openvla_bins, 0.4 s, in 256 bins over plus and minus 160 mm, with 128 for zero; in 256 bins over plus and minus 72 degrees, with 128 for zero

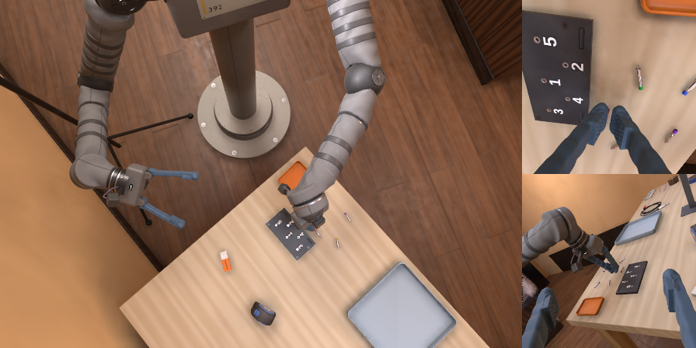R -193 69 849, 95 30 13, -32 92 23, 124. L 158 154 998, 19 38 90, 78 -61 10, 4. Camera 1053, 0 -15 -99

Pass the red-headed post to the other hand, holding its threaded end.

128 128 128 128 128 128 255 146 153 132 128 128 128 14
